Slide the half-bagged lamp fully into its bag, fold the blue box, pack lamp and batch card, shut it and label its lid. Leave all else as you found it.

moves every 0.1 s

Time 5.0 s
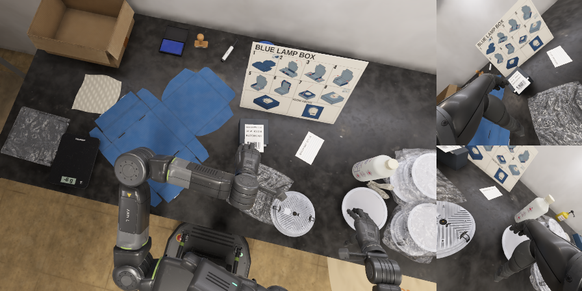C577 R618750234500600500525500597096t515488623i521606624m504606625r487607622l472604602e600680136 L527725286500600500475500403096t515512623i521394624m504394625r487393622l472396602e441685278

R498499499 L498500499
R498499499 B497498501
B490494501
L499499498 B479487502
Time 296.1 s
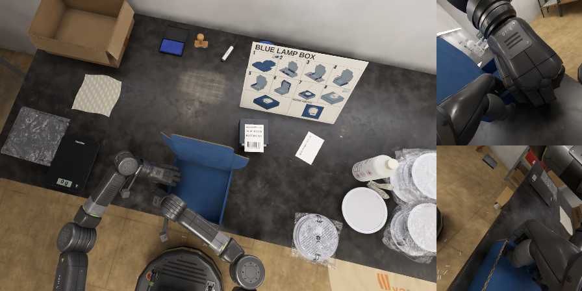C577 R446774255517598505404516522004t514535623i517554625m504554625r488556620l473557608e523725202 L452770277515599496404515523010t515464623i522439625m505438625r488437621l473436609e380738225

L500455499t500510501r500494501
L500462499501500503500i499495500
L499475500503499509500t500504501l499498500
L498489500504500515500
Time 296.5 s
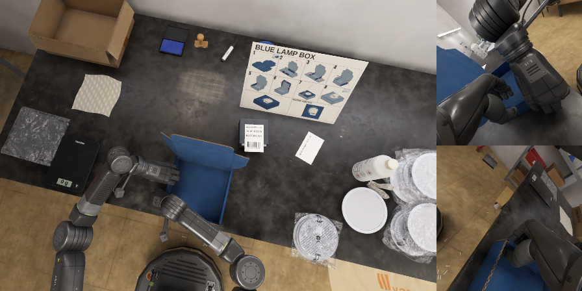C577 R446774255517598505404516522004t514535623i517554625m504554625r488556620l473557608e523725202 L451756277510599498403511522026t515473624i521432625m505432625r488431622l473429609e381731227

L497495501504500517500m499499500
L497498501504500518500
L497500501505499518500
L498502500504500515500
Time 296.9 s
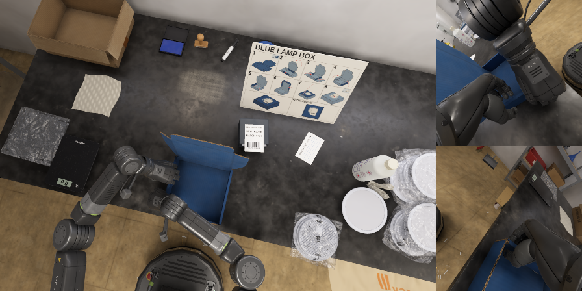C577 R446774255517598505404516522004t514535623i517554625m504554625r488556620l473557608e523725202 L449755278487599503403486522028t515474624i521432625m504431625r488431622l472429609e385724229

L499506499
L500508499
Rt500524490m500492496 L500510499e499502499
L500509499
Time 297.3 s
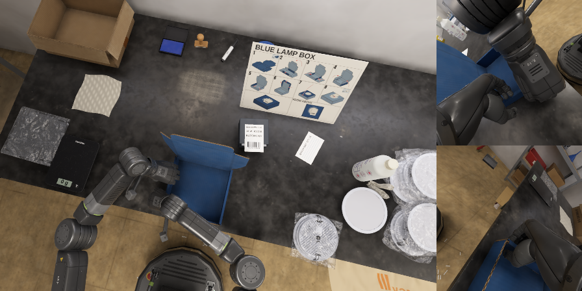C577 R446774255517598505404516522004t513535623i517554625m504554625r488556620l473557608e523725202 L448759279480598505405479522028t515474624i521432625m504431625r488431622l472429609e386724229

L500509498
L500511498
Rm501493497 L499513499i500497501
L499514499i500495501m500498502
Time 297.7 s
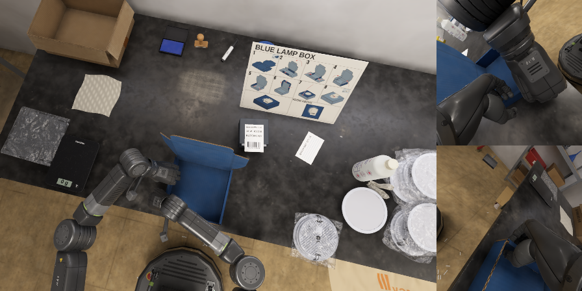C577 R446774255517598505404516522004t513535623i517554625m503555625r488556620l473557608e522725202 L449760278481598505404481522024t515474624i521437624m504434623r488431622l472429609e386725229

Li500493502
Li500491502m501495503
L497512500i500489503m501493504
Li501487503
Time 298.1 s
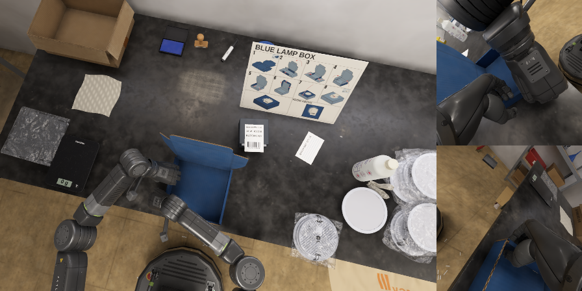C577 R446774255517598505404516522004t513535623i517554625m503555625r488556620l473557608e522725202 L449760278482598505404481522023t515474624i521438623m504436623r488431622l472429609e386725229

Li500486503m500492504
Li500485503m500491504
Rt500518493i503485493m501495497 L497510500500500502500t500502500i500482503m500489504r500498500l500498500
Rt500506498i501495498m500498499 L495496503503501500500t500508500i500475502m500482504r500492500l500492500
